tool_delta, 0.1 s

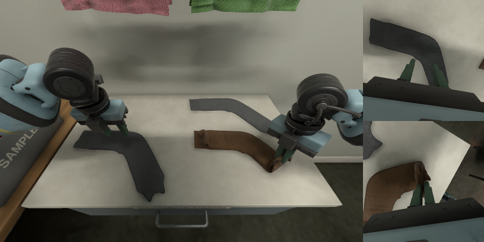R 302 378 196, 10 98 -15, 55 -18 -81, 7. L -200 336 258, 0 99 13, 100 0 1, 42. Base. Head 0 48. Camera 1221, 0 74 67, 100 0 0

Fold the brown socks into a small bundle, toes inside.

R499481495486501500501 L500500500 B500500500
